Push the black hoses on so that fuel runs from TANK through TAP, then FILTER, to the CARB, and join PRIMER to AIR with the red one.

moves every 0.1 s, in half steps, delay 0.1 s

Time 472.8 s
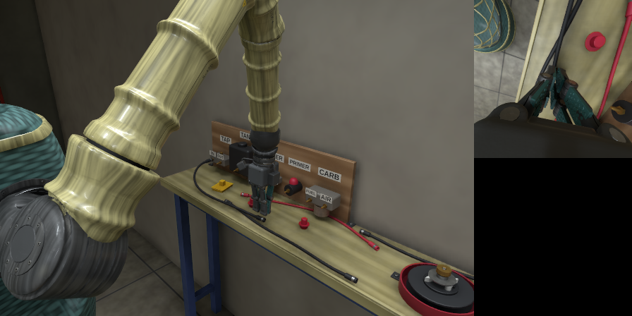C521 R518630475496600504566500575004e504475405

R543516465504484505500
R521518481500492503500
R506520495500498500517
R501514498500500500500
hold
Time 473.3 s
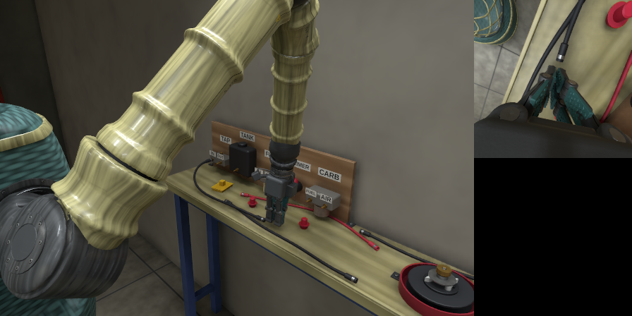C521 R526635469492599506558500581004e519480395

hold
hold
hold
hold
hold
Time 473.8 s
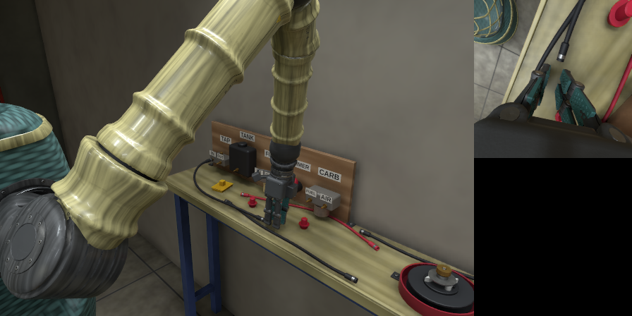C521 R526635468491599506558500581021e519480395

R499498502
R499498509
R498498513
R499504509
R498508506
R487506511
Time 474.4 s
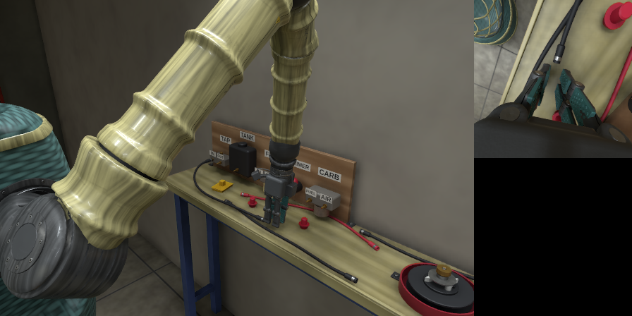C521 R526635470492599506558500581021e519481396

R474502518
R467500521
R467500521
R469500522e486500519
R468500524e486502519
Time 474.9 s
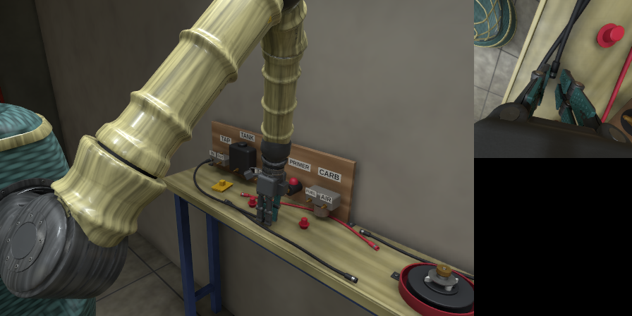C521 R520636475492599506558500581021e515481402

R469500522e483500520
R470500520e483500520
R482504514
R494506505
R500506500
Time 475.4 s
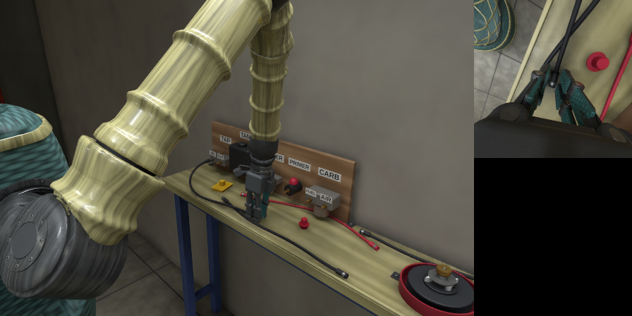C521 R513636480492599506558500581021e511481407

hold
R500506500500500500479
hold
hold
hold
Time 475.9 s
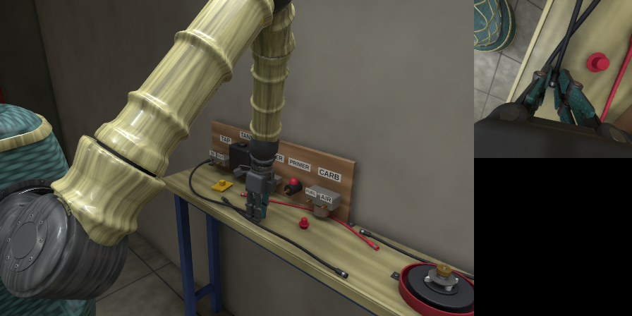C521 R512636480491599506558501581012e512482407

hold
hold
R502490501
R500472503501500498500
R495450504500492497500
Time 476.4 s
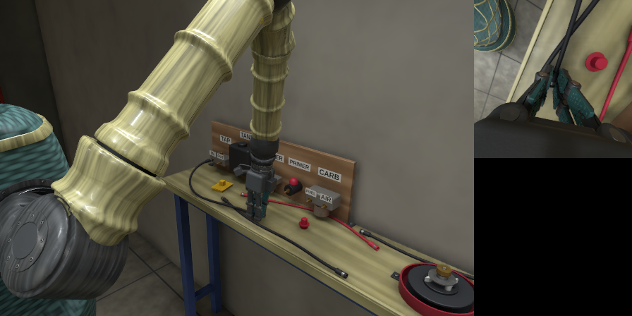C521 R513634480491599506558500581012e511480406

R491434506500482497500e494474464
R490424510498472499500
R487420515498466499500
R484422523498464499500
R476428532498464499500e500490483
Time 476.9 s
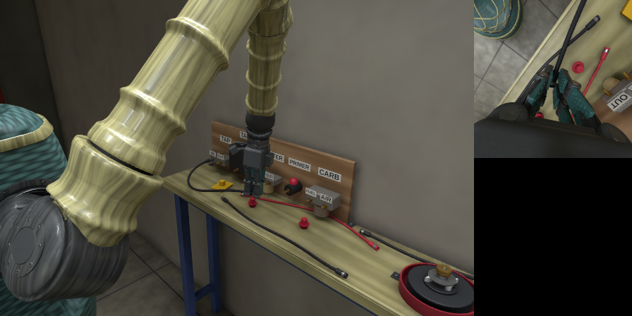C521 R509614484492600503535500594012e509473396

R471444550500464497500e499502504
R467464562500464497500e496512529
R463484572500464497500e495522548
R461494578500464497500e494528555
R461500578501464498500
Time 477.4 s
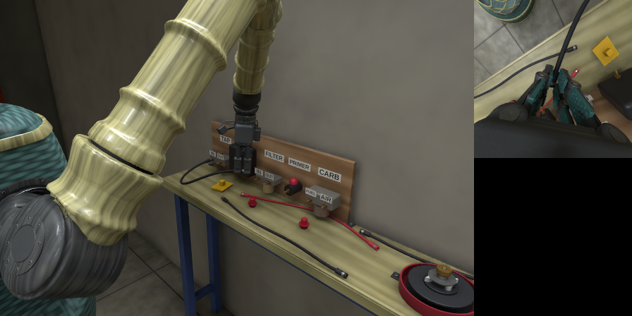C521 R501605499494600500504500600012e508475400

R462502576501464498500
R462504576501464498500
R463510575502464497500e491538560
R465526569502464497500e495544558
R469542556501464498500
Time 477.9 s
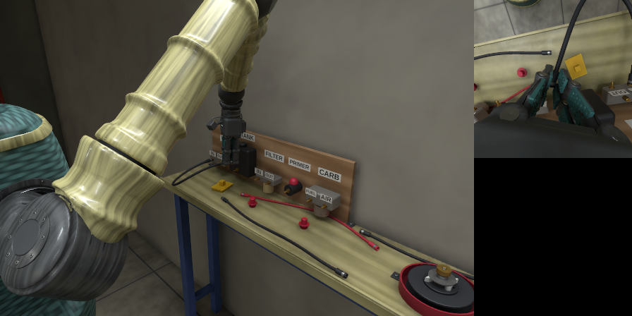C521 R491606520497600498470501595012e505484417

R475552541503466500500
R483556527504466498500
R488550513504464498500
R491540509502466497500
R495528504501474498500
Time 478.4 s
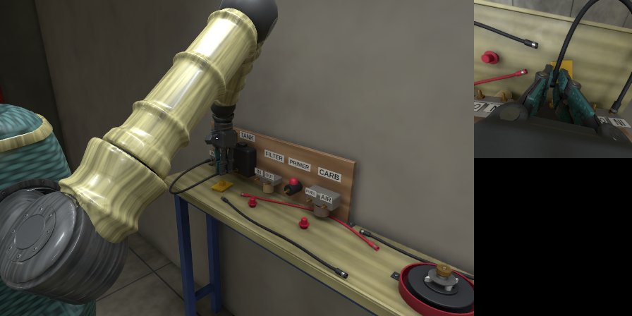C521 R486620528499600499440500580012e505495430

R496518502501484498500e514516505
R499510502502492501500e512510501
Re503504500
R500498500500500500500
hold
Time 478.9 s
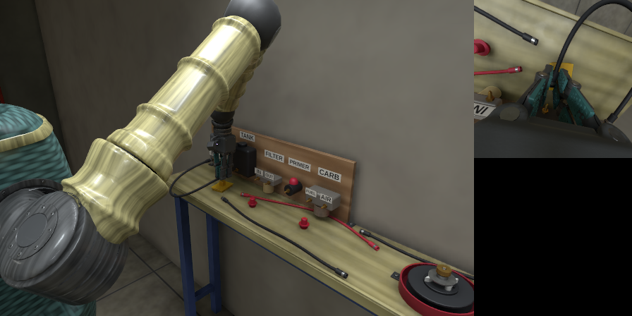C521 R485624529500600500432500573012e507499431

hold
hold
R502500487
R504500471500502500500
R508498461500510500500
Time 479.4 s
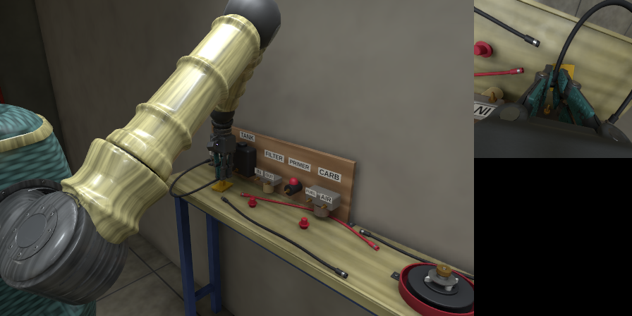C521 R486624526500600500432500574012e507497429

R513498455500518500500e510478473
R519500450500526500500
R526500447498532499500
R533500448498536499500
R537500450499538502500
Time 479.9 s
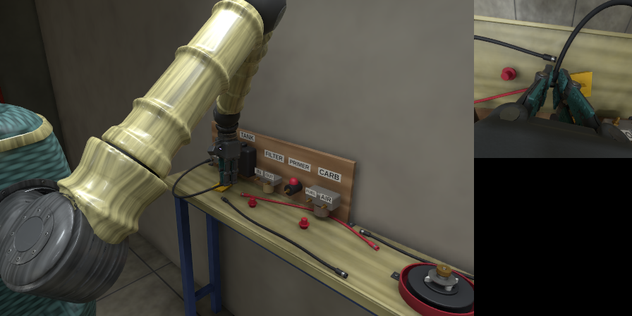C521 R491623514500600500450500587012e508491423

R540500452499536502500e509478467
R541500453498536499500e508480469
R542500456498536499500
R542500456500536500500
R545500456500536500500
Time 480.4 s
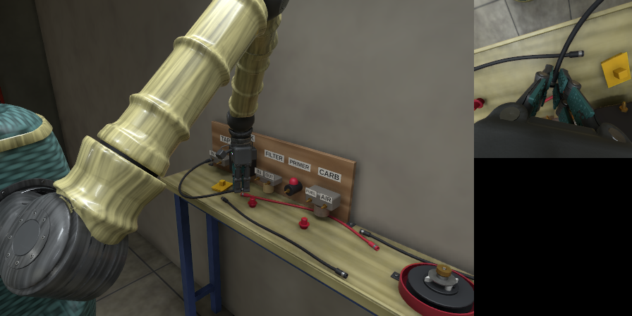C521 R502624501500600500483500599012e510485414

R545500456500536500500
R542500456498536499500e502482474
R543500455498536499500
R543502455498536499500
R542506456500536500500
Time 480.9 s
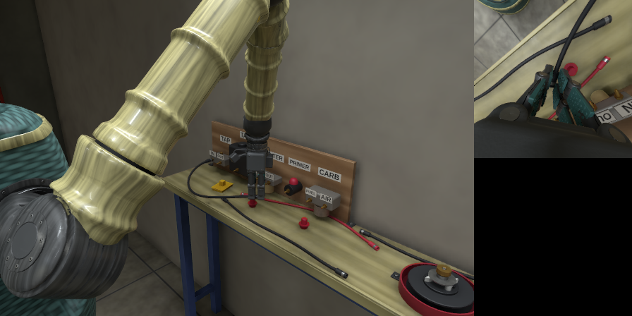C521 R516624487500600500521500598012e510479405

R541512461500536500500
R538520465500536500500e501498496
R530528472498536499500e497504508
R521532481498534499500e494508518
R514532488498528499500e494510522
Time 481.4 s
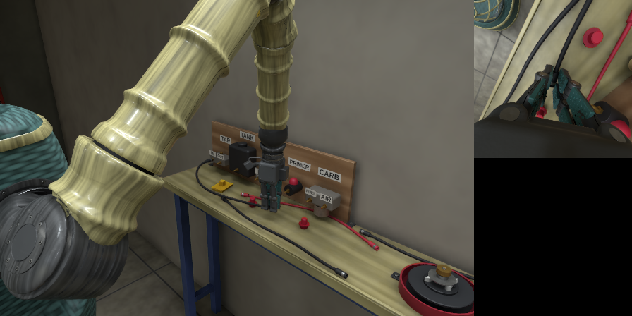C521 R524630479500600500550500587012e510478404

R509530494500518500500e496512522
R507528498501508498500e501512518
R504522498501502498518
R501512498
R498504499500500500500
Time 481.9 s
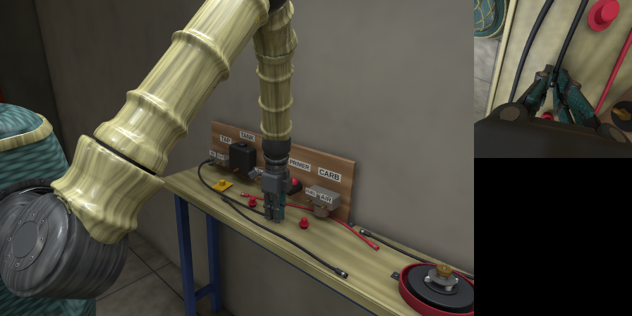C521 R527637478500600500560500580017e510481409

hold
R499498502
R490494507
R479494515
R474496518
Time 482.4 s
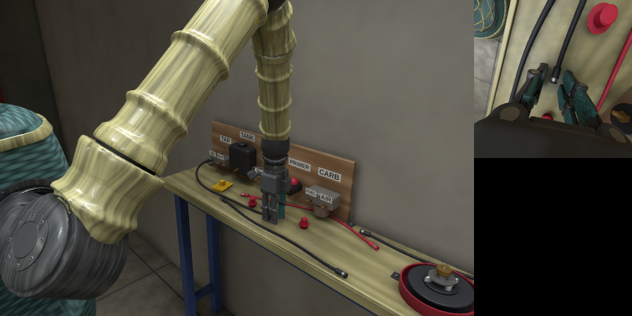C521 R525637479500600500560500580030e510481410

R477500518
R487502511
R496502502
hold
hold
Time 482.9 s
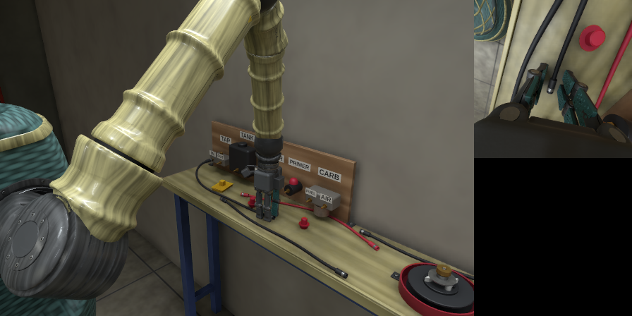C521 R521637482500600500560500580030e506481413

R491504506500496500494
R485506511500492500470
R487504511
R494500505
R496488502
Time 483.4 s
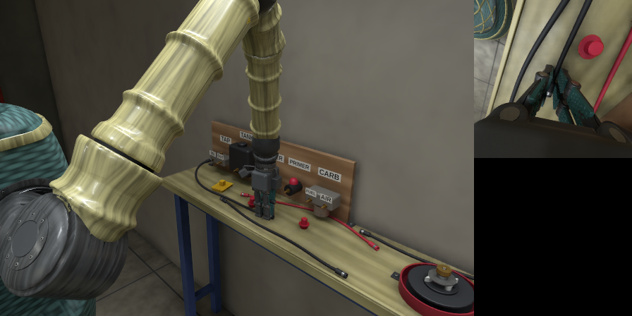C521 R519637483500600500557500582012e505482415

R498470503500498500500e500486480
R494448505500490500500e502478467
R491434509500482500500e502474460
R489424512500474500500
R487420515500468500500
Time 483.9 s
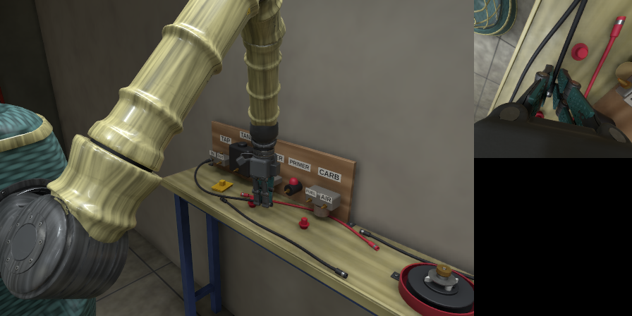C521 R518623485500600500546500589012e505476406

R482420521499466502500
R476424530499464502500e508488469
R465442544500464500500e507498490
R458460558500464500500e499508514
R453480567500464500500e497518535
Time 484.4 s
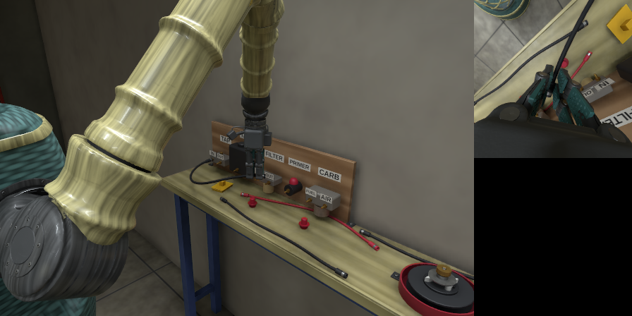C521 R510605495500600500514500599012e506473401

R451494571500464500500e497526545
R449502569502464501500e496528549
R449502569502464501500e496530549
R449502570502466501500e495532551
R451508568500466500500e493536554
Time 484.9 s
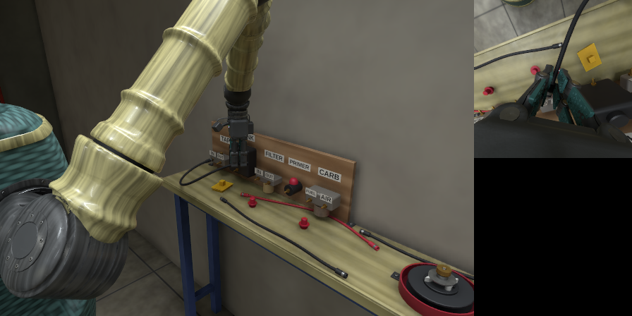C521 R498605512500600500483500599012e504479412

R454526563500464500500
R459542557502464501500
R469552539502464501500
R480556525502464501500
R488550513502466501500e518540523
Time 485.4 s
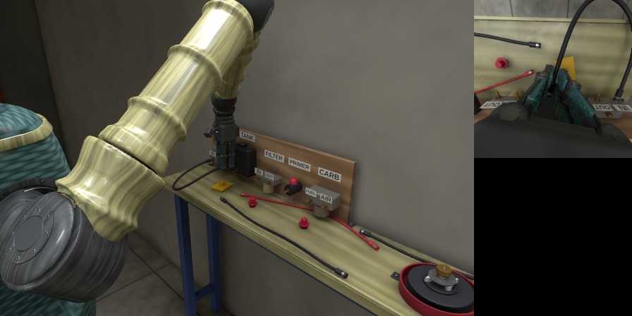C521 R487616527500600499448501585012e504493428

R491542509502468501500e520534517
R495530504501474498500e515524511
R496518502501484498500e507514508
R496508502500492500500
hold
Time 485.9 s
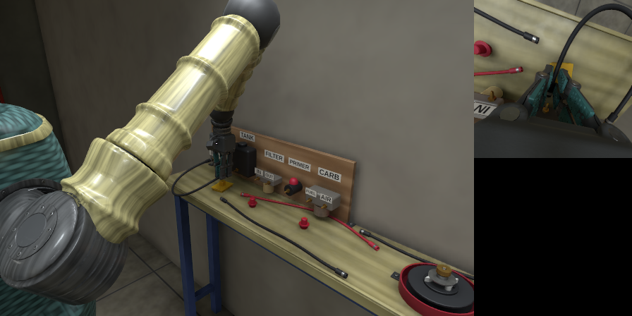C521 R485623529500600500432500573012e507499431

hold
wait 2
R506500509
R513500517
R513500519
R513500517
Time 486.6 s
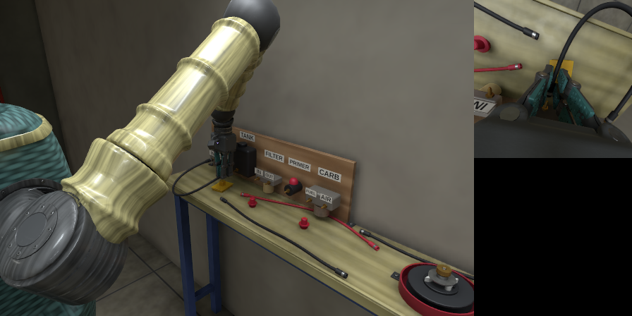C521 R487623531500600500432500573012e507500432

R512500514
R512500514
R512498514
R513498512
R517498517504500498500
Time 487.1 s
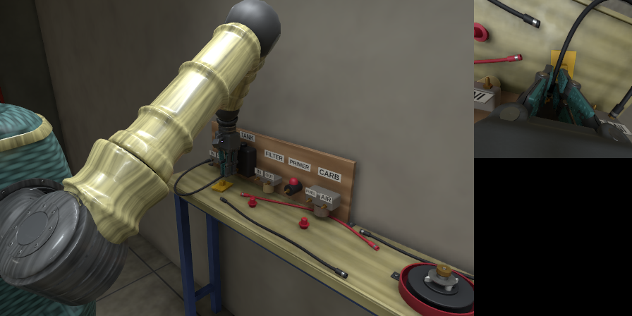C521 R490623534500600499432501573012e507503434

R520500520505500496500
R524500522
R526500526506500495500
R524500525
hold
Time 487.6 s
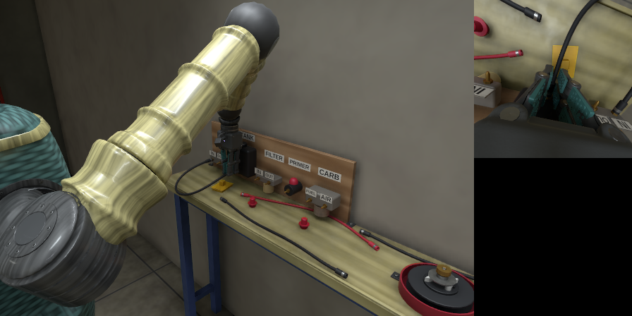C521 R491623536500600499432501573012e507504435

R514500515e505500496
R507500508504500498500e505498494
R503500502
R498500499503498500500
R497500498
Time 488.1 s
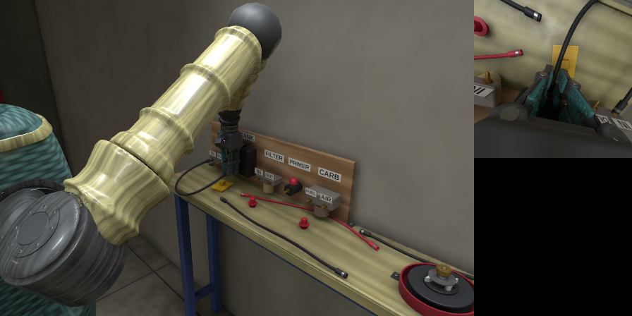C521 R492623536500600500432501573012e508504435

hold
R497498498500500500500
hold
R497498498500500500514
hold
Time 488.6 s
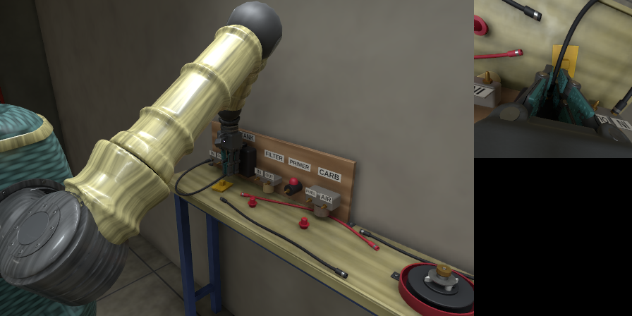C521 R491623536500600500431500573013e508504434

hold
R500500500
R500498500
R495486496
R490472490
R485468487500494500500
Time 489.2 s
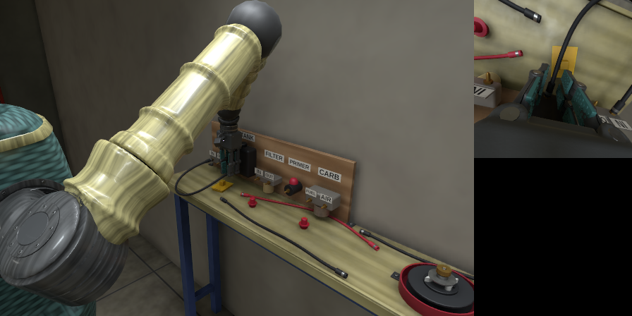C521 R491622536500600500431500573026e508503434

R483470483499488502500
R481476479499478502500
R483478475500470500500e515488476
R486488468500466500500e523492475
R491500461500464500500e526496474
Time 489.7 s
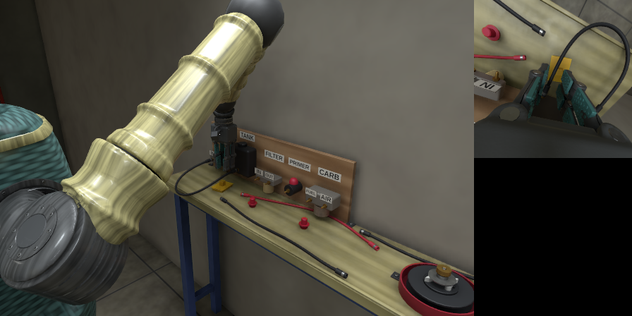C521 R486615530500600500421500561026e509497428

R497510460500464500500e528502476
R500516463500464500500e528506478
R504518464498464499500e530508480
R504520464497464500500
R505522466499464502500
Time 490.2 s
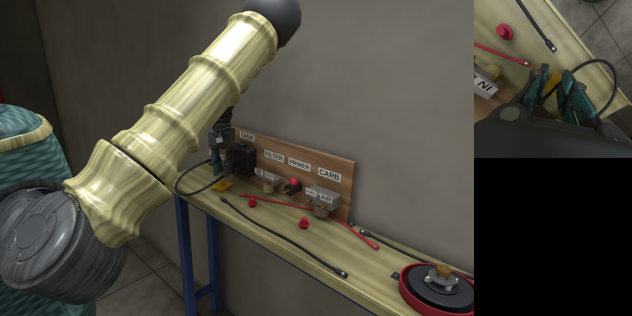C521 R486618519501600500404501527026e518498421

R504522468500462500500
R504520471500464500500
R503520472500464500500
R504518474500464500500e529518484
R505516476500464500500
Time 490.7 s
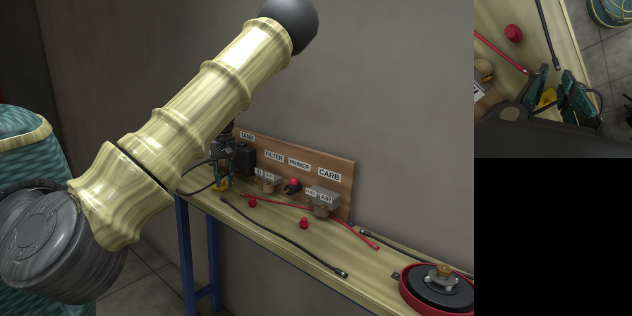C521 R487623511500600500400500496026e523501417

R503514480500464500500
R503512482500464500500
R502510484500464500500
R502510487499464502500e521520491
R503508490498464499500e521522491
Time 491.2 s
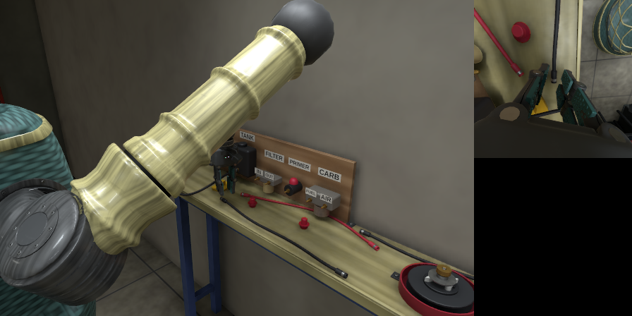C521 R488627505500600501409500459026e531506413

R501506491498466499500e518516493
R499504494500474500500
R498502496500484500500
R500502497500492500500
hold
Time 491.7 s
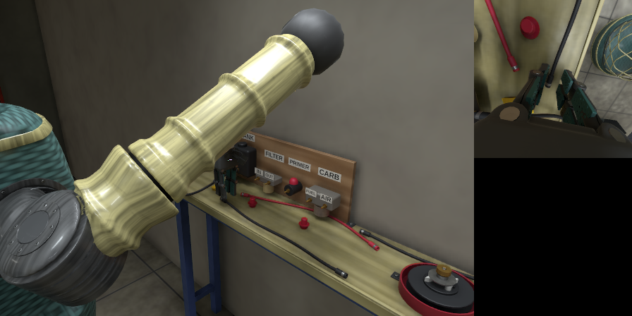C521 R488629504500600500421500438026e534509412

hold
hold
R500506500
R503514500500502500500
R504528501
R504536501500502500500
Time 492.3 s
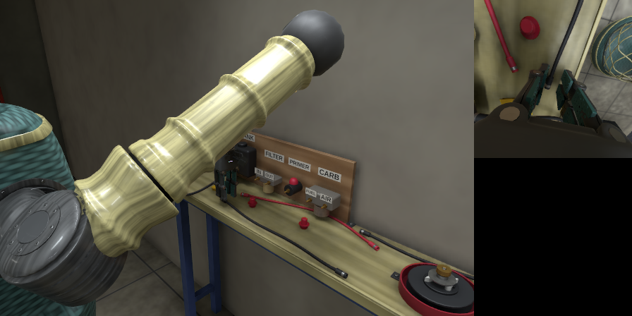C521 R489630504500600500421500438026e534509412

R503534500
R501524498e505516506
R498512499
hold
R500502500500500500474
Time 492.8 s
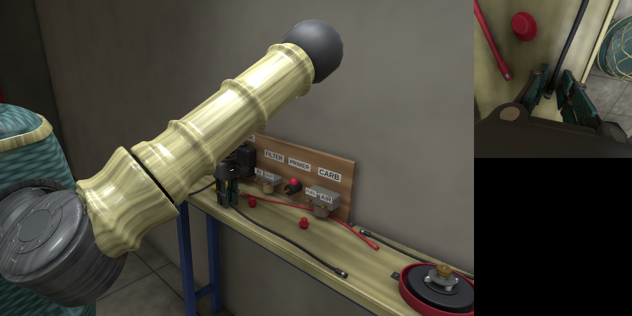C521 R489637504500600500421500439026e534513415

hold
hold
hold
R500492500
R499476502
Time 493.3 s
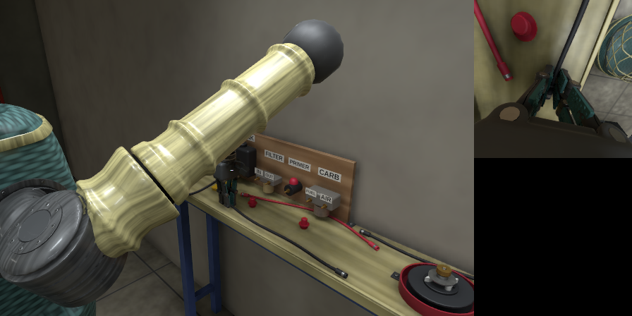C521 R489637504500600500421500439012e534513414

R495454511
R490436527500502500500e487478498
R486436547500508500500e479484512
R481446563500516500500e468488531
R478458571500526500500e458490544
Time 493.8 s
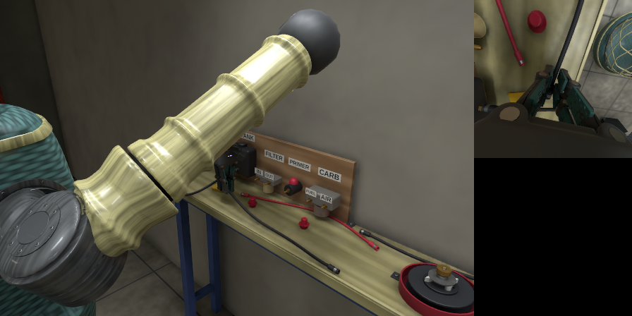C521 R488625509500600500419500441012e531508414

R477462575500534500500e455492549
R477466575500538500500e452494549
R479466576501538498500e450496548
R479466576501538498500
R482466576501538498500
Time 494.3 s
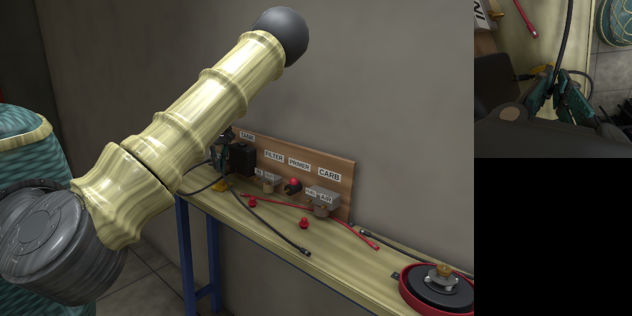C521 R482615530500600500405500469012e519507427

R485468575500538500500
R488468578502538501500
R489470579503538500500e450516548
R488470578501538498500e447520548
R480478547501538498500e456506533
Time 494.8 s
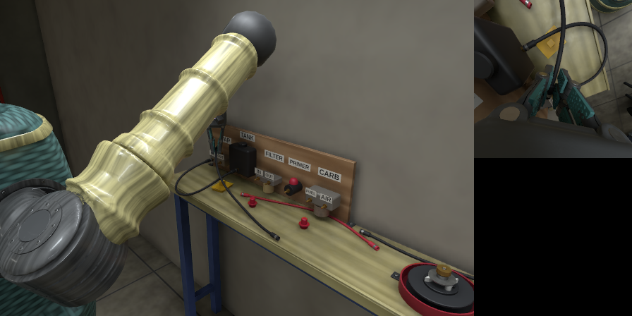C521 R478605551500600500400500505012e504509440

R468494494501538498500
R466516455501538498500
R468538445500538500500
R478558459499538502500
R485564479499538502500e492504507
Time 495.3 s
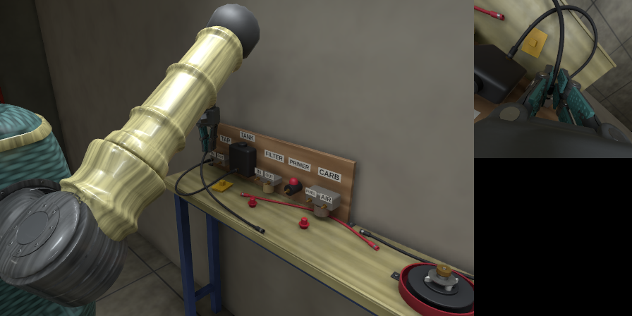C521 R470609548501600500410500544012e496503442

R490558493500536500500e489512515
R496548499500536500500
R496534502500532500500
R497524500500522500500
R499514502500512500500
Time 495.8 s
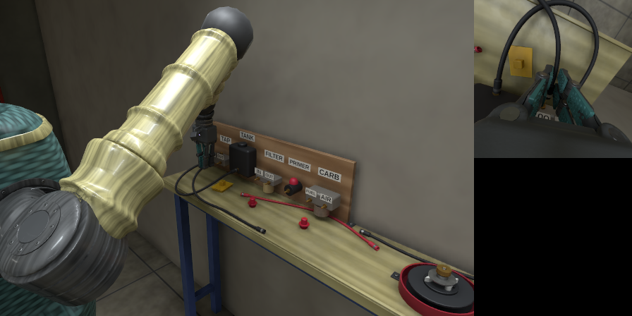C521 R468622547500600500429500570012e493506446

hold
hold
hold
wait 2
R502500504
R505500511
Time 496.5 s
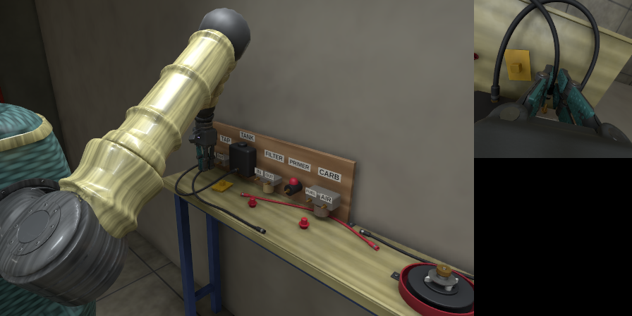C521 R468623547500600500431500573012e492506446

R509500514
R511500515
R512500514
R513500512
R513500512
